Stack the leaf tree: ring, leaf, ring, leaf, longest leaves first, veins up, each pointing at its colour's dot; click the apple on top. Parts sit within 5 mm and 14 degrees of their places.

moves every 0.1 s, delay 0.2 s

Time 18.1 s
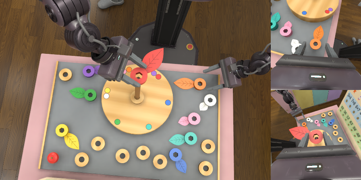C576 R507677304564574479468500405049e421646379 L576750321433574491487500599068e673658366

hold
hold
R499500502 L499499501
R498500502
hold
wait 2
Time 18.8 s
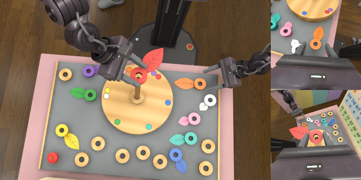C576 R506678304564574479468500405049e421647379 L575750321433574491487500599068e673658366

R500501501
R500503501
R500506501
R499508501
R499511501
R500512501
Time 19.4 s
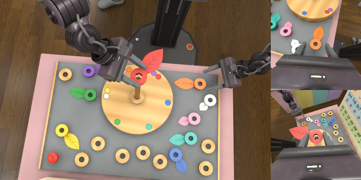C576 R506680304564574479469500405049e421647380 L575750321433574491487500599068e673658366

R500514501
R500516502
R500521502
R500526501
R499534501
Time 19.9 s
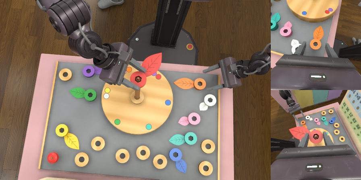C576 R506689304564574479468500405049e420651381 L575750321433574491487500599068e673658366

R499540501e500510502
R500543501e499510500
R500545501e500512498
R499547502e501514498
R499548502e502515497
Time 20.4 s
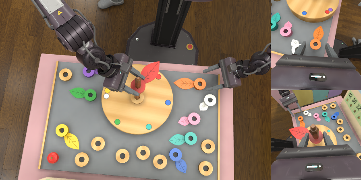C576 R506711304564574479469500405049e420657381 L575750321433574491487500599068e673658366

R500547501e503514495
R500546501e504514493
R500542501e504514494
R499537501e504512494
R500528501
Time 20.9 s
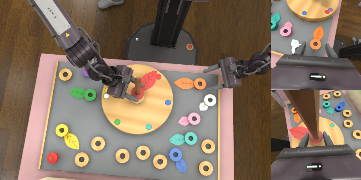C576 R506737304564574479469500405049e421664379 L575750321433574491487500599068e673658366

R500520501
R500514502
R500509501500500500523
R500504501
R499501501
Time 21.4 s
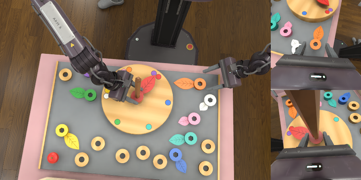C576 R506749304564574479469500405049e423668377 L575750321433574491487500599068e673658366

R499500501
hold
hold
hold
hold
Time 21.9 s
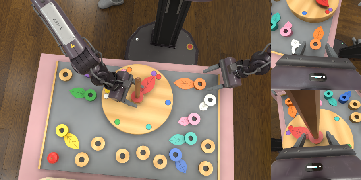C576 R506749304564574479469500405072e423669377 L575750321433574491487500599068e673658366

hold
R496497502
R489495503500501500500
R474489503500504500500
R460485499500507500500
R454486482499513500500
R453490464500519500500
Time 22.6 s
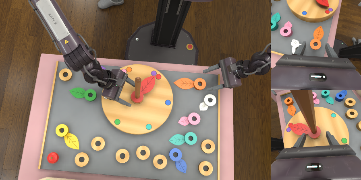C576 R495745304563574475463500407072e419666385 L575750321433574491487500599068e673658366

R457494452500522500500
R462496446500522500500e506501483
R464498446500522500500e508502478 Le500501499
R466499448499522500500e509504477
R473507456499520500500
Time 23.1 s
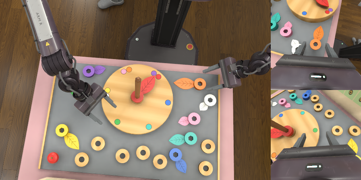C576 R472742278548574453430500428072e421665381 L575750321433574491487500599068e673658366

R480514464500518500500
R490519477500515501500
R497517487499511501500
R500512496
R501506500500502500500
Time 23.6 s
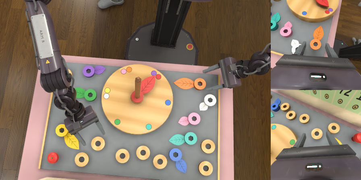C576 R463749261532574440412500453072e426671372 L575750321433574491487500599068e673658366

hold
hold
hold
R502504498
R504510495
R505516493
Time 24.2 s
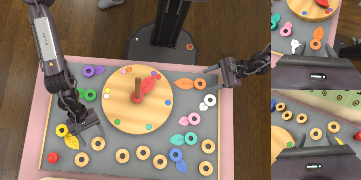C576 R463751260531574440411500454072e427672371 L575750321433574491487500599068e673658366

R505519492
R504517494
R503511496499500500460
R501506499499500500460
R501502501500500500460
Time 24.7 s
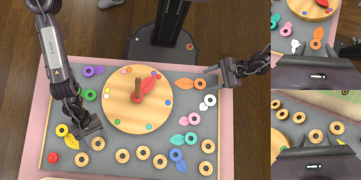C576 R465760256531574440411500454072e431677366 L575750321433574491487500599068e673658366

hold
R500500501500500500460
R499499500500500500490
R499499501500500500490
R500499501500500500490
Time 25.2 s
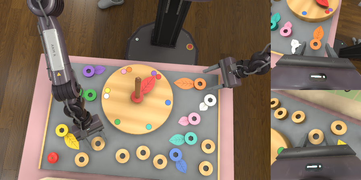C576 R465761256531574440411500454054e432677365 L575750321433574491487500599068e673658366

hold
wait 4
R500495501
R500487502
R502471504499498500500e493486502
R506456507500495500500
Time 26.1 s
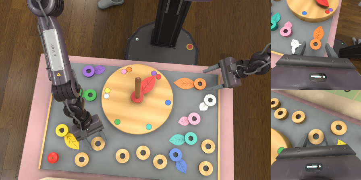C576 R465760256531574440411500454054e431676366 L575750321433574491487500599068e673658366

R509445511500493500500
R512440515500491500500
R515440518500489500500
R517440520500488500500e492475508
R519441522501487500500
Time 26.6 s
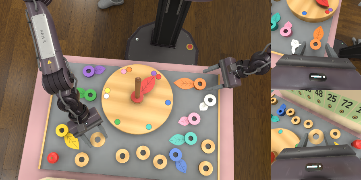C576 R470734261538573443417499444054e424664373 L575750321433574491487500599068e673658366

R520442524501487500500
R522443525500487500500
R522444527500487500500
R524446529501487500500
R527449532501487499500
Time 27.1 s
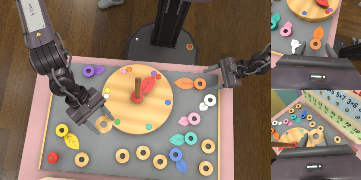C576 R480702273549574454432499426054e421653377 L575750321433574491487500599068e673659367

R531456536500487499500e500484503
R533464540500487500500e500486503
R534478540500488500500
R531491537501490500500
R524498529501492499500
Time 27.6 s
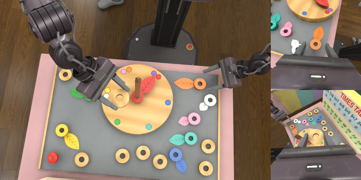C576 R496679292559574466451499413054e421647380 L575750321433574491487500599068e673658366

R517500521500494499500
R510500513
R504500506500499500500
R501500503
hold
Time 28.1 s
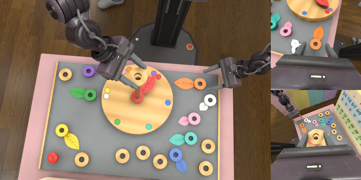C576 R506678304562573473461500408054e420647381 L575750321433574491487500599068e673658366

hold
hold
R500501501 L497505501
R500503501 L494511501
R500507501 L491516500
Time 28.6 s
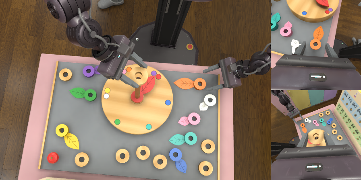C576 R506678304562574473461500408054e420648381 L575751321433574491487500599068e673659365

R499510501 L490518499
R499512501 L491516500
R500513502 L495512500500500500460
R500515502 L498507501500500500460
R500517501 L499502501500500500460
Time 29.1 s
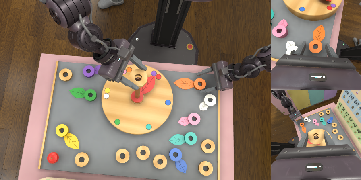C576 R506684304562574474461500408054e420650382 L571760321433574492488500599068e669662357

R500523502 L500500501
R500530502 L500500501500500500460
R500538501 L500500501500500500460
R500544501e500510501 L500500501500500500490
R500549501e500512499 L500500501500500500490
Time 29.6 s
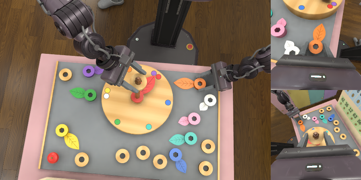C576 R506699304562574474461500408054e419654383 L570761321433574492488500599049e669662356

R499551501e501514499 L500500501500500500490
R500552501e502514497
R500552501
R500547501
R499541501
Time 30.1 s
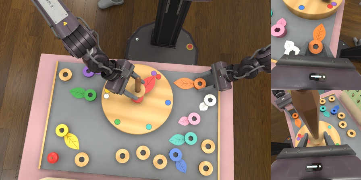C576 R506728304563573474461500408054e420662382 L570761321433574492487500599049e669662356

R499531501
R500523502
R500515501
R500510501500500500519
R500505501
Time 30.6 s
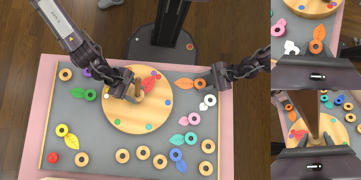C576 R506744304562573473461500408054e421668380 L570761321433574492487500599049e669662356

R500502501
hold
R500500501
hold
hold
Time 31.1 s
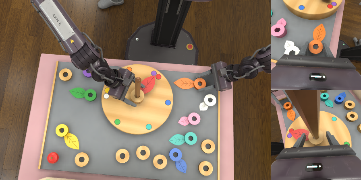C576 R506746304562574474461500408073e421668380 L570761321433574492488500599049e669662356

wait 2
R496497502 L500495501
R490495504 L499488501500501500500
R476490504500502500500 L496472500499503501500
R462487500500505500500 L492458499500506500500
R454488487500509500500 L487448499500510500500
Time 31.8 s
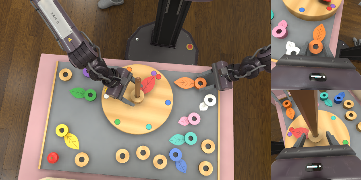C576 R501744305562574473460500408073e420667384 L570755321432573493489500599049e670661359

R453492472500512500500e498493503 L482444498500514500500
R456496460500513500500e502497490 L478444495500516500500
R461498453500513500500e505501482 L475446494500517500500
R464500452500514500500 L473446495500518500500
R464499452499514500500 L472447496500518500500e476476465
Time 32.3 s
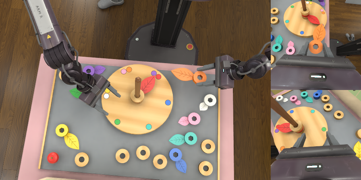C576 R477740288555574461442500419073e419664385 L560725318433574510515501599049e667654353

R464499453499514500500 L471447496500518500500
R464500453500514501500 L470449495500518500500
R465502454500514501500 L467451495500518501500
R467504454499514500500 L465453493500517501500
R473511459500513500500 L462456492500517500500
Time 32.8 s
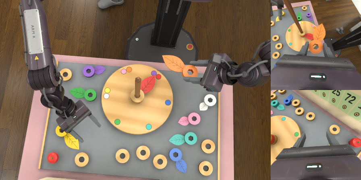C576 R457741261543574448423500437073e425667371 L543697315440574532547500588049e651640334

R480517467500512501500 L459460492500518500500e439467475
R489518479499510501500 L455468492500518500500e432467481
R497517489499507501500 L452477491500517500500e425471487
R501511496500504501500 L454487492500515500500
R501504500 L459495492499513501500
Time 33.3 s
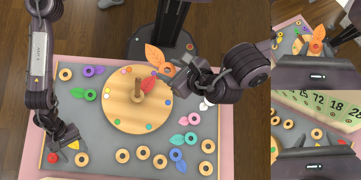C576 R447750245532573440412500453073e435672359 L519678310455574550574499567049e617623323

R502501502 L470499494499509501500
L481500496500506501500
R503498501 L491500498500503501500
L497501500
hold
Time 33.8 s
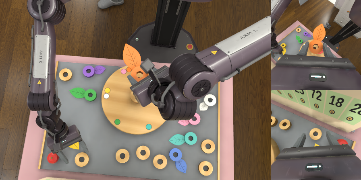C576 R447751245531574440411500454073e436673358 L504677306463573557584500554049e592619324

L501500501500501500500
hold
hold
hold
hold
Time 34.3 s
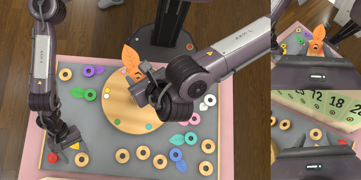C576 R447751244531574440411500454073e436673358 L503677306464573557584500554049e591619324

R503498502 L503499502
R503498502 L504499503
R502498502
hold
hold
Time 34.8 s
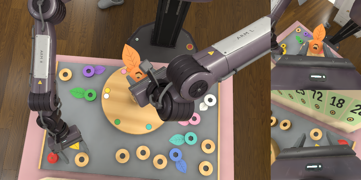C576 R447751245531574440411500454073e435673359 L504677306463574557584500554049e592619324

R503504499 L502502501
R505510496 L502504501
R506515494 L502506501
R506517492 L502509502
R506516494 L502511502
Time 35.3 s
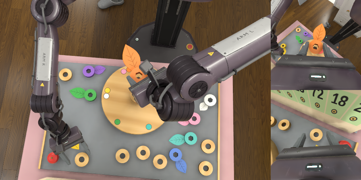C576 R449755243531574440411500454073e439675355 L504679306463574557584500554049e592620324

R504511498500500500460 L502513502
R502505500499500500460 L501514502
R501502501499501500460 L501517502
R501500502500501500460 L502522502
R501499503500500500460 L503529502
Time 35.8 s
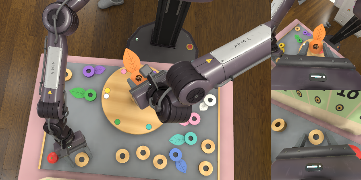C576 R450761240531573439411500454055e445679352 L504687306463574557584501554049e592624321

R502499503500500500490 L503536502
R502499503500500500490 L503543502
R502499502501500500490 L502547502
L502550502
L503551502
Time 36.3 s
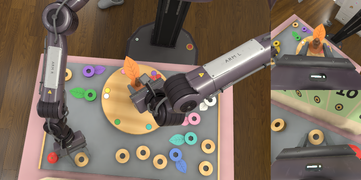C576 R450761240531573440411500454054e445679352 L504707306463573557584501554049e592635318

L502551502
L502546502
L503540502
L503531502
L502523502
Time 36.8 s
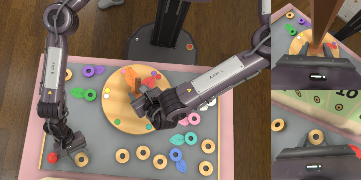C576 R450761240531574440411500454054e445679351 L504733306463573557584501554049e588649316

L502516502
L502510502500500499523
L502505502
L502502502
hold
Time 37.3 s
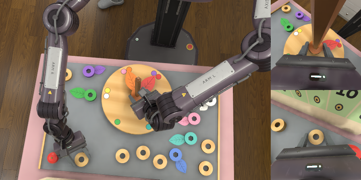C576 R450761240531574440411500454054e445679351 L504741306464574557584500554049e585654316

hold
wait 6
L501499501
hold
hold
R502494503 L504498498500499501500
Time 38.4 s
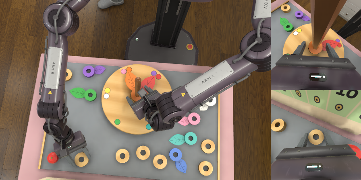C576 R450761240531573440411500455054e445679351 L504741306464574557584500554072e585654316

R503487503500499500500 L507495492500498501500
R504470505499498500500 L516491479500494500500
R508455510500496500500e480477511 L524489468500489500500
R512444515500494500500e477470513 L530489461500482500500
R518441519500491500500 L533492459500478500500
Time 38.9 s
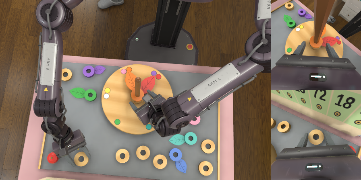C576 R451750242533573441412500452054e438673356 L510738297458573554579500561072e591653315

R521441523500490500500 L533496462500476500500
R524442525500489500500 L531498465500475500500
R525444528501489500500 L529499468500475500500e537507504
R526445529501489500500 L528500470500476500500
R527447530500488500500 L528500471500476500500
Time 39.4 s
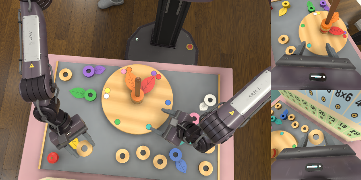C576 R462719254542574447422500437054e427659367 L526736276439574530544500590072e614656315

R528449532500488499500 L529502472500476500500
R531450534500489499500e496483509 L531502473499476500500
R533452535500489500500e497481508 L533502475499475500500
R535458539501488500500e498486506 L535502476500475501500
R537464542501488500500e499492505 L536504478500476501500
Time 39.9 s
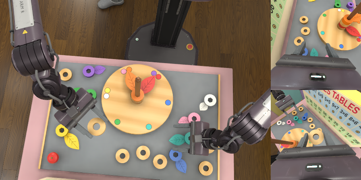C576 R477691271552573457437499422054e423649375 L542737260432574499499500600072e632660321

R540470543500488500500e498493506 L536501477499476500500
R541479545500488499500e497496507 L537503479500476500500
R537487543501490499500 L536505480500476500500
R533494538501491500500 L533506480500475500500
R526498529500493500500 L529510481500476500500
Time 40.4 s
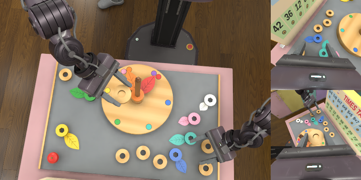C576 R498678294560574469454500411054e421646380 L563740247440573469454500589072e645664329

R518500520500495499500 L525512483500477500500
R509501511 L519514486500479500500e499508501
R504500506 L512516489499481500500e494506496
L506515493499486500500e492507495
L502511496500491500500e492509496
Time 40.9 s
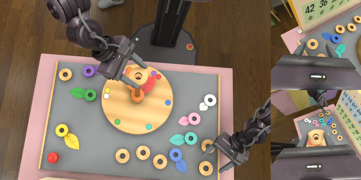C576 R507678304562573474461500408054e420647381 L575747238458573447422500562072e647668331

L500506498500494500500
L499503501
L500500501
hold
hold
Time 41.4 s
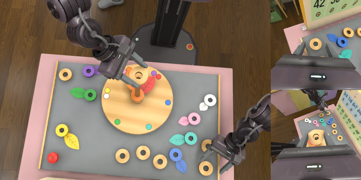C576 R507678304563573474461500408054e420647381 L575751237463573443416500554072e646671331

hold
hold
hold
R499500501 L499499501
L498499501
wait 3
R501501501
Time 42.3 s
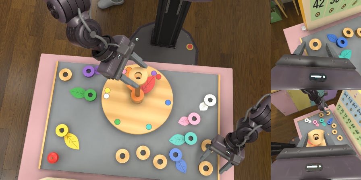C576 R506678304563573474461500408054e420647381 L574751236463573443416500554072e646671330

R501503501
R501506501
R500508501
R500510501
R500512501
R500514501
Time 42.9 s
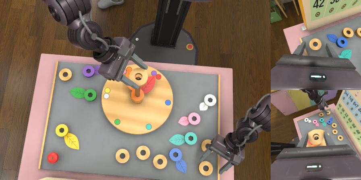C576 R507681304563573474461500408054e420648382 L575751236463573443416500554072e646671330

R500516502
R500520502
R500525501
R500533501e500506501
R501539501
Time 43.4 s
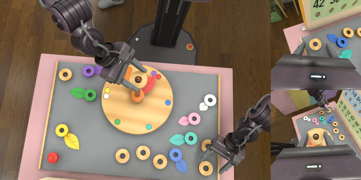C576 R506691304563573474461500408054e419652383 L575751236463573443416500554072e646671330

R500542501
R500546501
R500547501
R500545502
R500541502
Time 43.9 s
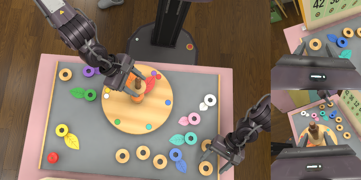C576 R507714303563573474461500408054e419658383 L575751236463573443416500554072e646671330

R500536501
R500528501
R500520501
R500514501
R500508501500500500514
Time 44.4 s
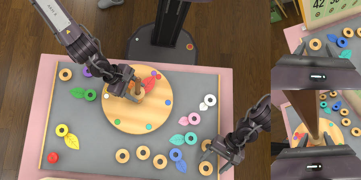C576 R507734304563573474461500408054e420664382 L575751236463573443416500554072e646671330

R501504501
Re502498495
R500500501
hold
hold
